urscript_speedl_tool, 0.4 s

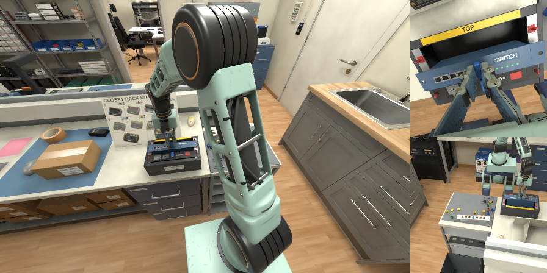R -170 523 454, 0 100 0, 99 0 14, 11. Base. Camera 676, 0 72 69, 100 0 0

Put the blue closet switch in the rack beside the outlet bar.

speedl(in_tool([-0.004, 0.001, 0.020, -0.01, 0.00, -0.01]), a=5)
rq_move(255)
set_base([0.000, 0.000, 0.000])
